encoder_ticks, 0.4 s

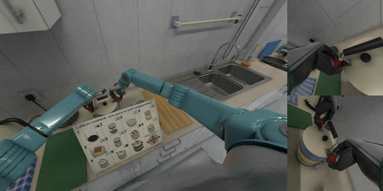R joints 62 17 -58 60 60 -55 -10, 611 -86 185, 0 0 -100, 74 68 0, 23, tips 15 26 124, 23 65 125, 6 65 125. L joints 64 7 -69 64 21 -86 83, 599 93 184, 0 0 -100, -86 -52 0, 29, tips 15 -25 125, 24 -69 125, 6 -69 125. Torso joints 437. Base. Head -26 45. Camera 105 -36 684, 64 -31 -70, -44 -90 0
2756,2238,1383,2726,2734,1419,1929,23,15,26,124,23,65,125,6,65,125,2778,2133,1262,2776,2285,1068,2991,29,15,-25,125,24,-69,125,6,-69,125,437,0,0,2048,1754,2558

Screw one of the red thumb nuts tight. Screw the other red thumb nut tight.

2735,2240,1371,2802,2549,1388,2240,6,16,38,121,23,59,124,6,60,124,2775,2134,1267,2778,2280,1069,2986,7,15,-31,125,24,-62,125,6,-64,125,437,0,0,2048,1755,2558
